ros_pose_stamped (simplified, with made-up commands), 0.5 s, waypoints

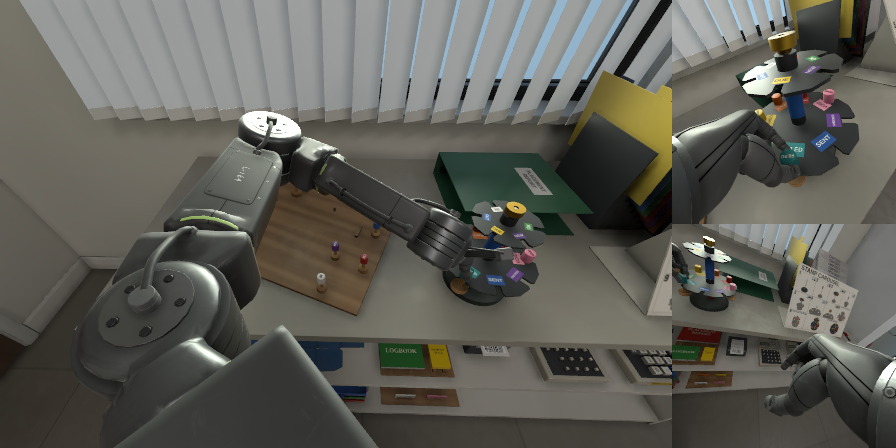R 423 -300 203, -7 26 -96, 97 25 0, 26, tips 13 13 104, 13 66 106, 5 37 62, -8 34 56, -18 33 50. L 512 138 107, 20 -38 -90, -86 -51 3, 10, tips 12 -22 104, 13 -51 106, 6 -37 56, -8 -35 49, -18 -34 45. Base. Head 49 45. Camera 106 61 554, 46 54 -70, 76 -65 0
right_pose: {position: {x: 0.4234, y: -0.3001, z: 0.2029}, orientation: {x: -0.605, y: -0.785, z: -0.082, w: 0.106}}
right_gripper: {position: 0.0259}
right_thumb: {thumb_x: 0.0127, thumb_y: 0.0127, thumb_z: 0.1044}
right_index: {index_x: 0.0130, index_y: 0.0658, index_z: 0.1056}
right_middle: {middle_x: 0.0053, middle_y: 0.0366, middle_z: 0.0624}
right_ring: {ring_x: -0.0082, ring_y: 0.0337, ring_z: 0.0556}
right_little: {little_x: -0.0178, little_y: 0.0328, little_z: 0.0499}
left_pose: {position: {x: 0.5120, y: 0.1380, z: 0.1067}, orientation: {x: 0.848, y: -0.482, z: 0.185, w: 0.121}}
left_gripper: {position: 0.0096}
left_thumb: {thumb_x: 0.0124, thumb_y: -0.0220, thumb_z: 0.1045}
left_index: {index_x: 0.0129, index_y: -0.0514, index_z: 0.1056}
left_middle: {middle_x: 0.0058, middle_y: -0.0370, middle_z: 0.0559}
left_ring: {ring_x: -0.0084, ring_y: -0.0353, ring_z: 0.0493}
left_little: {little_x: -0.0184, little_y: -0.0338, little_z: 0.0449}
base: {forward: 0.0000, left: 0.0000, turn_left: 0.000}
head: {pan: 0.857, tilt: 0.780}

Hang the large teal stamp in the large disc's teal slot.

right_pose: {position: {x: 0.4234, y: -0.3000, z: 0.2029}, orientation: {x: -0.605, y: -0.785, z: -0.081, w: 0.106}}
right_gripper: {position: 0.0254}
right_middle: {middle_x: 0.0053, middle_y: 0.0366, middle_z: 0.0619}
right_ring: {ring_x: -0.0082, ring_y: 0.0336, ring_z: 0.0555}
right_little: {little_x: -0.0175, little_y: 0.0329, little_z: 0.0497}
left_pose: {position: {x: 0.5164, y: 0.1380, z: 0.1041}, orientation: {x: 0.848, y: -0.481, z: 0.186, w: 0.121}}
left_gripper: {position: 0.0000}
left_thumb: {thumb_x: 0.0133, thumb_y: -0.0279, thumb_z: 0.1031}
left_index: {index_x: 0.0139, index_y: -0.0458, index_z: 0.1041}
left_middle: {middle_x: 0.0058, middle_y: -0.0370, middle_z: 0.0558}
left_ring: {ring_x: -0.0085, ring_y: -0.0346, ring_z: 0.0498}
left_little: {little_x: -0.0182, little_y: -0.0338, little_z: 0.0448}
base: {forward: -0.0001, left: 0.0000, turn_left: 0.000}
head: {pan: 0.855, tilt: 0.780}
